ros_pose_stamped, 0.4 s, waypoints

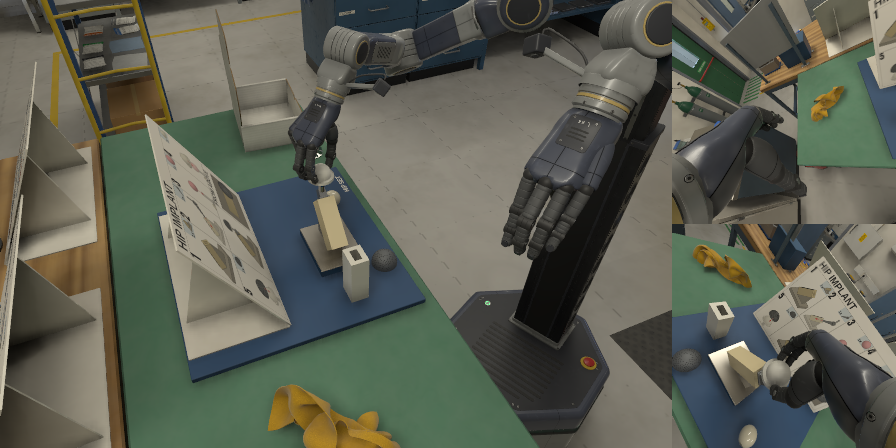R 537 -361 194, 0 0 -100, 100 8 0, 38, tips 14 18 124, 24 72 125, 6 70 124, -10 43 56, -22 42 51. L 587 84 365, 0 0 -100, -100 0 0, 96, tips 15 12 123, 21 -106 124, 4 -106 125, -13 -107 122, -28 -104 102. Base. Camera 1101 237 797, -52 -52 -67, -68 73 -3
right_pose: {position: {x: 0.5372, y: -0.3606, z: 0.1936}, orientation: {x: -0.678, y: -0.735, z: -0.001, w: 0.001}}
right_gripper: {position: 0.0378}
right_thumb: {thumb_x: 0.0145, thumb_y: 0.0183, thumb_z: 0.1242}
right_index: {index_x: 0.0239, index_y: 0.0720, index_z: 0.1250}
right_middle: {middle_x: 0.0058, middle_y: 0.0702, middle_z: 0.1243}
right_ring: {ring_x: -0.0101, ring_y: 0.0434, ring_z: 0.0558}
right_little: {little_x: -0.0216, little_y: 0.0415, little_z: 0.0510}
left_pose: {position: {x: 0.5866, y: 0.0838, z: 0.3647}, orientation: {x: 0.707, y: -0.707, z: -0.002, w: 0.000}}
left_gripper: {position: 0.0960}
left_thumb: {thumb_x: 0.0150, thumb_y: 0.0120, thumb_z: 0.1231}
left_index: {index_x: 0.0211, index_y: -0.1057, index_z: 0.1242}
left_middle: {middle_x: 0.0040, middle_y: -0.1062, middle_z: 0.1253}
left_ring: {ring_x: -0.0126, ring_y: -0.1069, ring_z: 0.1215}
left_little: {little_x: -0.0282, little_y: -0.1044, little_z: 0.1022}
base: {forward: 0.0000, left: 0.0000, turn_left: 0.000}

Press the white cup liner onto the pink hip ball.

right_pose: {position: {x: 0.5372, y: -0.3585, z: 0.2143}, orientation: {x: -0.678, y: -0.735, z: -0.001, w: 0.001}}
right_gripper: {position: 0.0524}
right_thumb: {thumb_x: 0.0144, thumb_y: 0.0143, thumb_z: 0.1243}
right_index: {index_x: 0.0239, index_y: 0.0790, index_z: 0.1254}
right_middle: {middle_x: 0.0058, middle_y: 0.0807, middle_z: 0.1248}
right_ring: {ring_x: -0.0100, ring_y: 0.0408, ring_z: 0.0627}
right_little: {little_x: -0.0206, little_y: 0.0395, little_z: 0.0577}
left_pose: {position: {x: 0.5871, y: 0.0837, z: 0.3644}, orientation: {x: 0.707, y: -0.707, z: -0.001, w: 0.000}}
base: {forward: -0.0002, left: 0.0000, turn_left: 0.000}
